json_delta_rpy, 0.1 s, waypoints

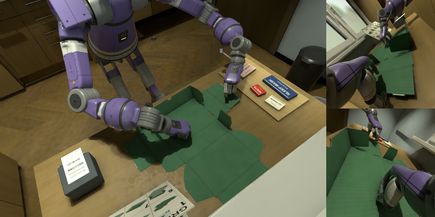R 550 -56 -3, -3 4 -100, 47 88 2, 0, tips 18 42 105, 20 52 106, 6 45 63, -10 43 56. L 524 247 20, 20 -16 -97, -49 84 -24, 35, tips 14 -11 110, 15 -80 111, 6 -43 74, -10 -41 66. Base. Camera 874 -296 722, -53 29 -79, 58 81 -9

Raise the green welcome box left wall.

{"right": {"position": {"x": -1.6, "y": -0.3, "z": -14.3}, "rotation": {"roll": -0.8, "pitch": 0.7, "yaw": -1.0}, "thumb": {"thumb_x": 3.9, "thumb_y": 21.1, "thumb_z": -15.1}, "index": {"index_x": 3.7, "index_y": -18.4, "index_z": -13.4}, "middle": {"middle_x": 0.0, "middle_y": -0.7, "middle_z": 0.2}, "ring": {"ring_x": 0.0, "ring_y": -0.4, "ring_z": 0.2}}, "left": {"position": {"x": 0.8, "y": -8.3, "z": 23.0}, "rotation": {"roll": -8.8, "pitch": 0.5, "yaw": 0.4}, "grip": 0.35, "thumb": {"thumb_x": 4.0, "thumb_y": -3.0, "thumb_z": -2.0}, "index": {"index_x": 0.1, "index_y": 0.4, "index_z": 0.2}, "middle": {"middle_x": 0.0, "middle_y": -0.7, "middle_z": -0.7}, "ring": {"ring_x": 0.0, "ring_y": 0.0, "ring_z": 0.1}}, "base": {"forward": -0.3, "left": 0.4, "turn_left": 0.0}}
